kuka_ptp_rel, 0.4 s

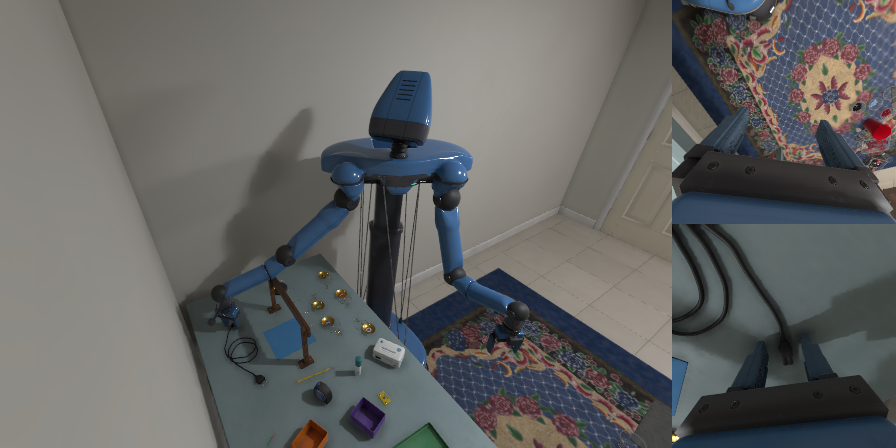R joints 65 48 30 -4 -82 131, 309 -752 18, -9 3 -100, -27 -96 0, 47. L joints 27 17 93 0 -110 -27, 482 418 70, 0 0 -100, 0 100 0, 94. Torso joints 690. Base. Camera 1332 -253 1260, -83 -1 -55, 0 100 -1

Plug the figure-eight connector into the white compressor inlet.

R: PTP_REL {A1 -0.19, A2 1.08, A3 -2.97, A4 -0.60, A5 1.68, A6 0.20}
R: GRIP(7.0)
